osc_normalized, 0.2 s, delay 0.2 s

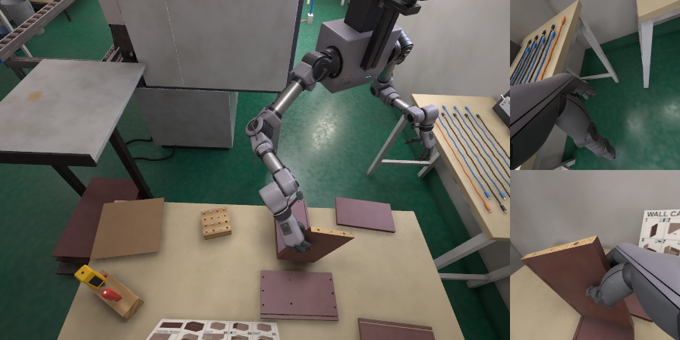R 569 -526 982, 26 60 -76, 91 -40 0, 11, tips 15 33 124, 22 59 125, 5 59 125, -12 60 122, -31 59 109. L 338 353 827, -21 -3 -98, -97 -13 21, 96, tips 15 12 123, 26 -104 125, 5 -106 125, -16 -106 122, -40 -102 103. Base. Camera 796 -880 1855, -54 29 -79, 43 90 3

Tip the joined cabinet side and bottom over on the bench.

[0.074, 0.150, 0.008, -0.166, 0.078, -0.004, 1.00, 0.000, 0.000, 0.000, 0.000, 0.000, 0.000, 0.000, 0.000, 0.000, 0.000, 0.000, 0.000, 0.001, 0.008, -0.002, 0.000, 0.000, 0.000, 0.000, 0.000, 0.000, -1.00, 0.000, 0.000, 0.000, 0.000, 0.000, 0.000, 0.000, 0.000, 0.000, 0.000, 0.000, 0.000, 0.000, 0.000, 0.000, 0.000, 0.000, 0.000]
